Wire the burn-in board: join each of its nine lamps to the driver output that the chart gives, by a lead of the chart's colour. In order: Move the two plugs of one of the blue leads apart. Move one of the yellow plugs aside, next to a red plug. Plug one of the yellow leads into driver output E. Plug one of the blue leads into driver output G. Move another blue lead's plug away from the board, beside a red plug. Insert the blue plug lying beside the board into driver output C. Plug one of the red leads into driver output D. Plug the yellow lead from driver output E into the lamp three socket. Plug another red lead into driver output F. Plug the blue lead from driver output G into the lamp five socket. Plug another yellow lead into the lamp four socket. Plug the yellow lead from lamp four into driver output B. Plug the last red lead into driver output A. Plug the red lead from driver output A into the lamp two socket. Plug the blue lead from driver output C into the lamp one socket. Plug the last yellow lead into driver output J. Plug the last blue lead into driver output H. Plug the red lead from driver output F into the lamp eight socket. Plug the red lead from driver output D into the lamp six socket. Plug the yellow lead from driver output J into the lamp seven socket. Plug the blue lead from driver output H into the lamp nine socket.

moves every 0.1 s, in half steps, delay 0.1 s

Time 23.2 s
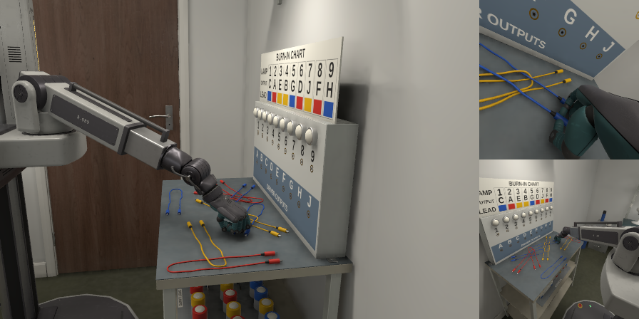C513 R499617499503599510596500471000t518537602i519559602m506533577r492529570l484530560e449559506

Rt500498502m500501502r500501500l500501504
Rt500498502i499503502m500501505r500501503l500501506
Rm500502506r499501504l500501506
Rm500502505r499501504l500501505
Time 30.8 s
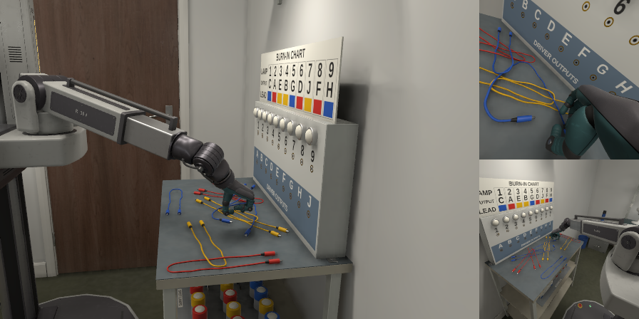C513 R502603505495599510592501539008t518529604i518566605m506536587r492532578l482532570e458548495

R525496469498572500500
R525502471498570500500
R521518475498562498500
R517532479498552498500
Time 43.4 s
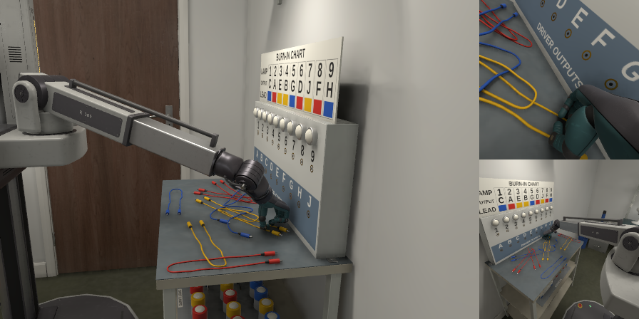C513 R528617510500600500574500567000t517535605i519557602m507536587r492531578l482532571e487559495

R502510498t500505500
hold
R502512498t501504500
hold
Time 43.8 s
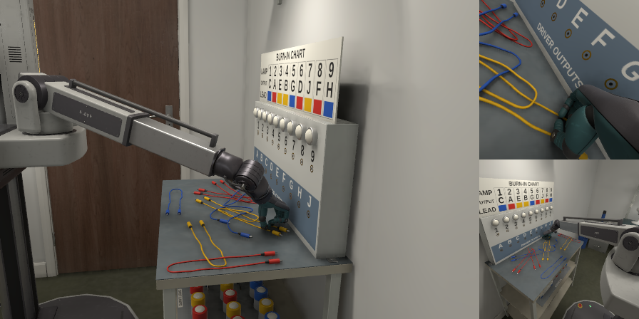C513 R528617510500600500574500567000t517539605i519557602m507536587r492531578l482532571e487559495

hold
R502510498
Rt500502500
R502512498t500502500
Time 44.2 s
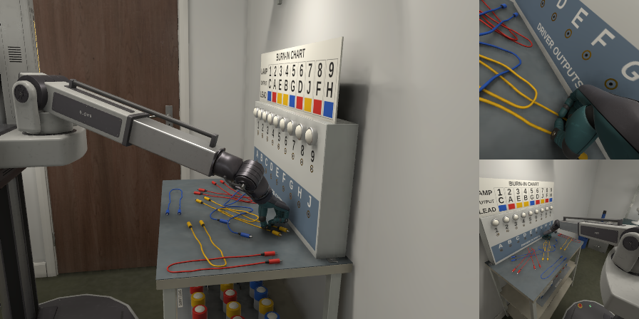C513 R528617510500600500574500567000t517541604i519557602m507536587r492531578l482532571e487559495

hold
R502510498t500502500
hold
hold
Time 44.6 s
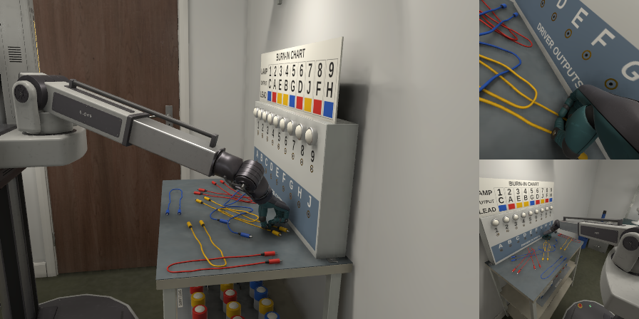C513 R528617510500600500574500567000t517542604i519557602m507536587r492531578l482532571e487559495

R502512498
Rt500499499i500499501
Rt501505495i501494498m500499497r500499496l501500497
Rt502511491i502489494m500498496l502499496
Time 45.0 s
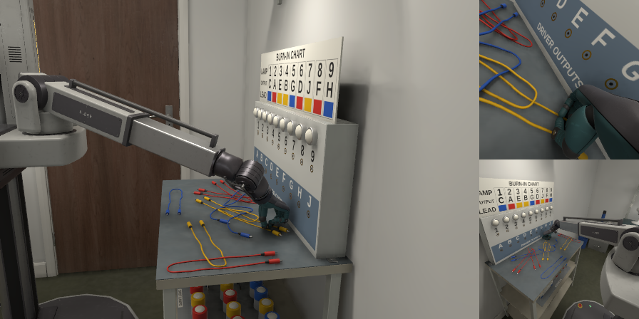C513 R528617510501600500574500567000t517542604i519556601m507536587r492531578l482532570e487560495

Rt502513490i502488493m500498496r500499496
Rt502511493i502489494m500498496r500499496l502499496
Rm500498496r500499496l501499496
Rm500499496r500499496l501499496
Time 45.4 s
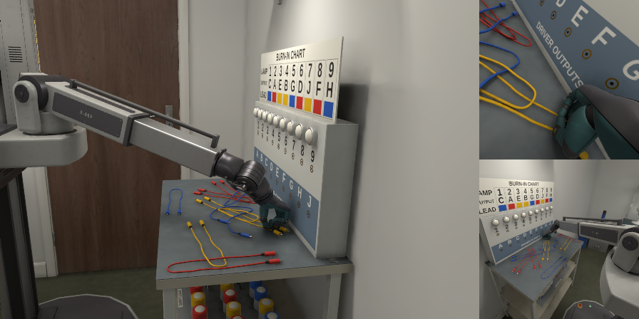C513 R528617510500600500575500567000t518545601i520555600m507534582r492530574l483531565e487560495

Rm500499496r500499496l501499496
Rm500499496r500499496l501500497
R500498500500498500500m500499496r500499496
R492490498500484500500m500499496r500499496l500501498
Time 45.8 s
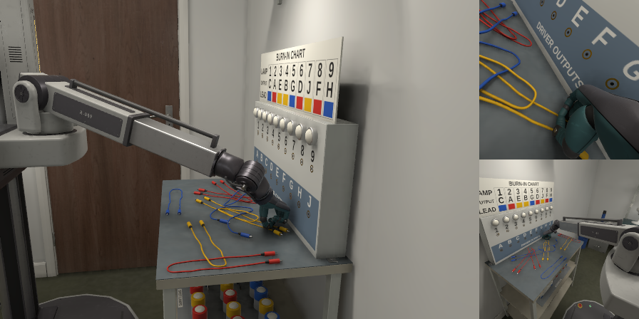C513 R528617510500600500574500567000t518545601i520555600m507532577r492529569l484530560e487560495

R480482499500466502500t502511492i502489494m500499496r500499496
R474482501500454502500m500500497r500500496l500501499
R474488505500446500500i502489493m500500497l500501499
R478494507500452500500m500501498
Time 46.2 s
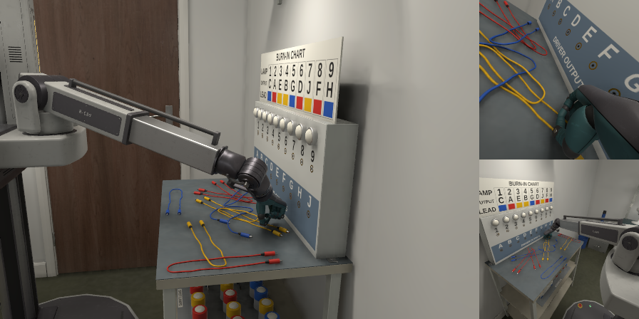C513 R524614510500600500555500583000t517545602i520553601m507532572r492528566l483531558e488557493

R490498504500474502500t503512491m500501498r500500497
Rr500501497
hold
R500500500500500500500t502511492i502490493r499500499
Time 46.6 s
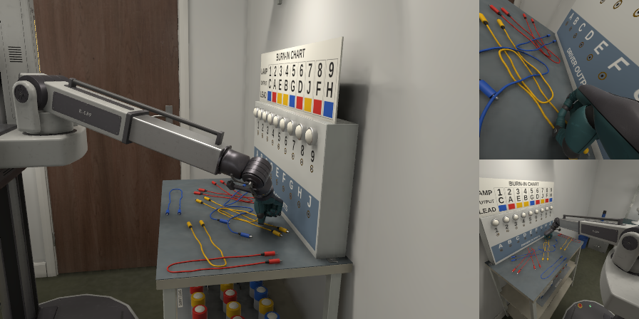C513 R522614510500600500540500591000t517545602i520553601m507533570r492529564l483531557e491556491

Rt502503498i501497497m500500505r499500503l501499504
Rt500491501i499508502m500502511r499501510l501499508
Rt499485501i498515504l499501509
Rt499485503i498514504m499503511l499501507
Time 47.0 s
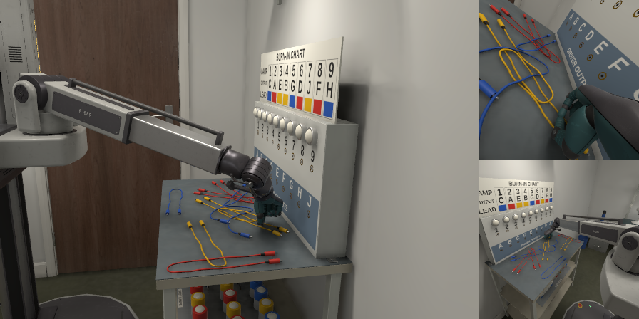C513 R522614510500600499540500592000t518540602i520557602m507533577r492529571l483530562e491556491

Rt500490503i498508502m499502508r500501503
Rt500496501r500501503l500501502
Ri499500500m500501502r500501503l500501502
Rt500500499l500501502
Rl500501504
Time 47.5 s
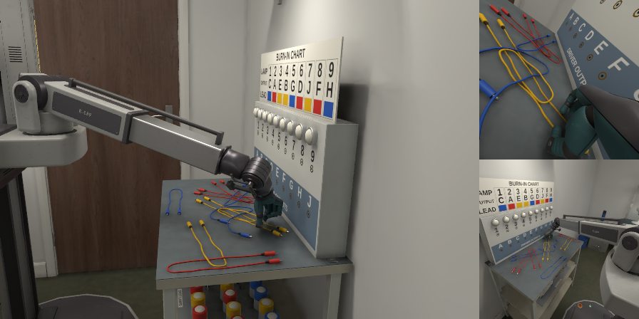C513 R522614510500600500540500591009t517528604i518568605m506536587r491531577l482532568e491556491

hold
Rl500500501
Rt500501500l500500501
R502494500
R502474500500502500500
R502458494500508500500
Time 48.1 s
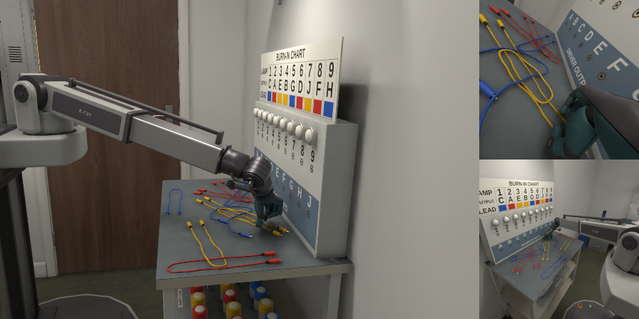C513 R522612510500600500540500591009t517529604i518568605m506536587r491531578l482532570e491556491

R505456476502526502500
R511464458502544504500
R514480444504556504500
R518498441504560504500
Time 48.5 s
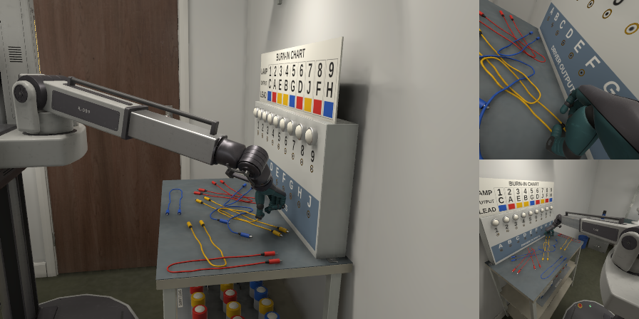C513 R523604504498600501560500580008t517529604i518568605m506536587r491531578l482532570e488549488

R526518451502554502500
R531532467502540500500
R530538485500520500500
R524532499
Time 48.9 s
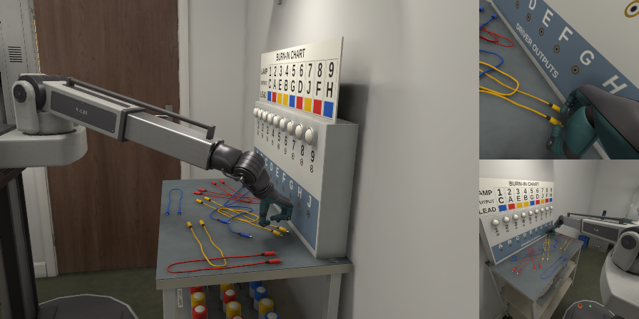C513 R528608495497600505584500555008t517529604i518568605m506536587r491531578l482532570e486551483

R514518504498502500500
hold
hold
hold
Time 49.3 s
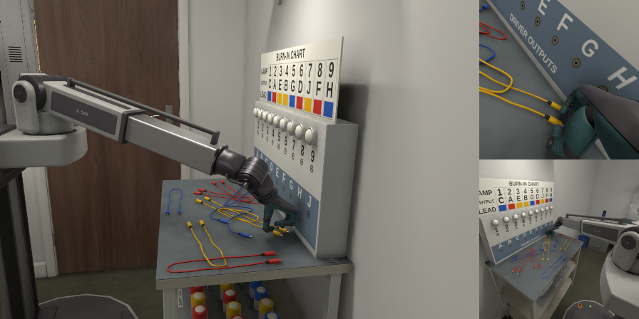C513 R531611495497600504584500554008t517529604i518568605m506536587r491531578l482532570e488555484

R498510502500506498500
R498522502502516498500i500501500
R498528504502516500500
R500528502500508500500t501504498i501497498m500500498r500500498l501500499
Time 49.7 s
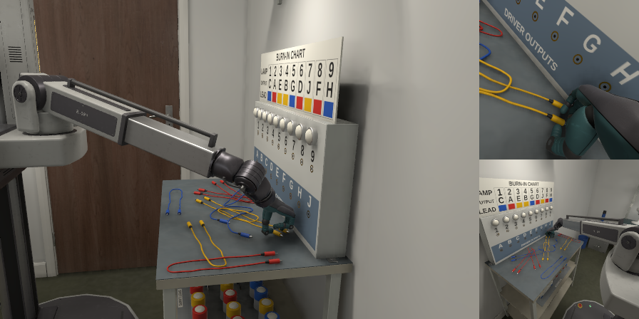C513 R530614495498600505588499548009t517529604i518569605m506536587r491531578l482532570e487557485

R500522500t501501500i500499500m500501500r499500500l501500500
R500512500t500503500i500498500m500500501r499500500
R500512500m500500501
hold
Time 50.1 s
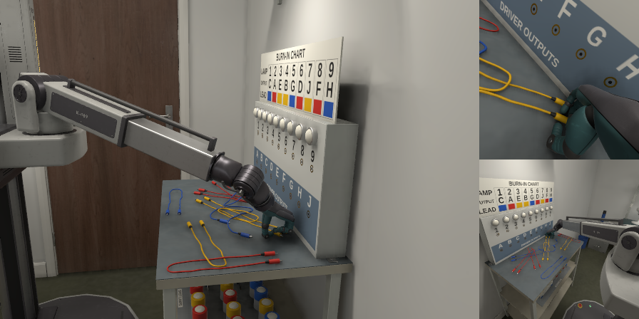C513 R531617496499600505589499546006t517531603i518568604m506536587r491531578l482532570e486560486

R500514500i500498501r501500500
hold
Ri500497501
Ri500499501r500500499
Rt501507497i501493498m500499497r500499496l501500498
Rt502513495i502487495m500498496l501499496
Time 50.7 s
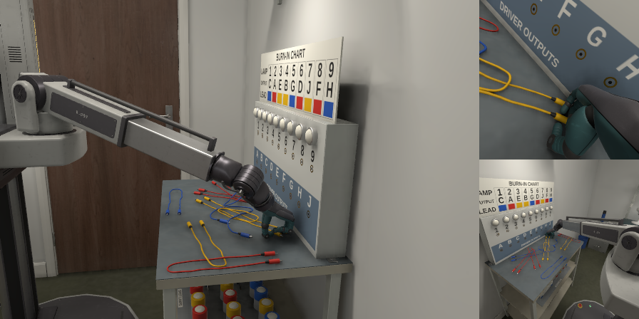C513 R531617496499600505589499546006t517532603i518568604m506536587r492531578l482532570e486560486

R498514500t502514494i503486494m500498496r500499496l502499496
R500512500t501512496i502489496m500498496r500499496l502499496
R502512502i501492497m500498496r500499496l501499496
R502512502t501509497i501493498m500499496r500499496l501499496
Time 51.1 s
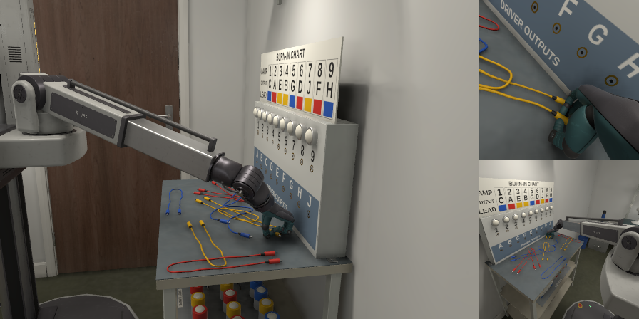C513 R530617495498600505589499546000t518538601i519560601m506534581r492530574l483531565e486560486

R502514502t501506498i501495499m500499496r500499496l501499496
Rt500503500i500498501m500499496r500499496l501500497
Rt499501501i499500502m501499496r500499496l500500498
Rt500499501i499502502m501499496r500499496l500501498
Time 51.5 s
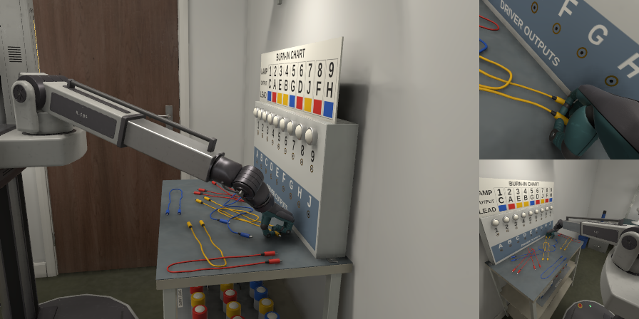C513 R530618495499600505589499546000t518539601i519560601m506532576r492529569l484530560e486561486

Rt500498502i499503503m500500497r500500497l500501499
Ri499504503m500501500l500501502
Rt500498502m500501503r499501501l500501504
Rt500501501i499502502m500501504r499501502l500500505
Rt500504500i500499501m500501501r500501500l501500502
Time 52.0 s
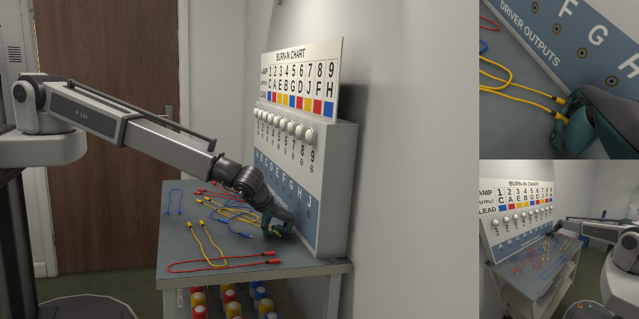C513 R530618496499600505589499546000t518538601i519560601m507533575r492529568l483531560e486561486

Ri500498501m500500497r500500497l501500499
Rt500506499i500496500l501500497
R502516500m500499496r500499496
Rm500500497r500500496l500500498
hold
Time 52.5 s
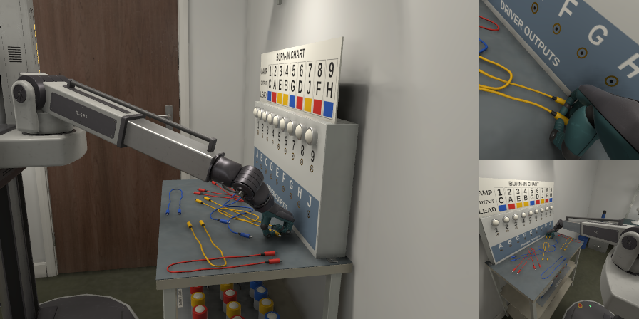C513 R530618496499600505589499546000t518539601i519560601m507533572r492529566l483531558e486561485

hold
R502490494500496502500t501508498i501494499
R499478484500490502500t501514494i502488495m500500501l501500501
R499474460500478502500t502516491i503485491m500499500
R496478440498468502500t502517489i503483489m500500499l501500500
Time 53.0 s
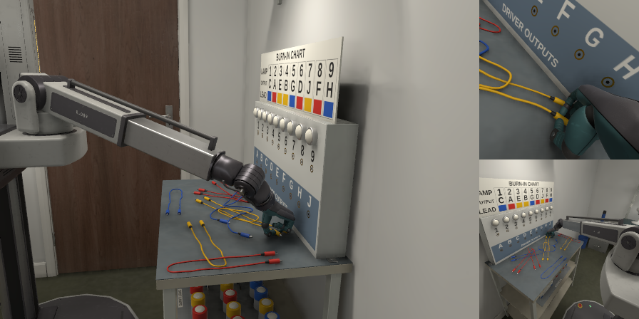C513 R530615494498600505587499549000t518539602i519560603m507533571r492529565l483531557e487559484

R496492434498466502500i504484489
R496510442500470502500t503518488r500500498
R499522464500480500500t503518487i503485490
R499524484500490500500
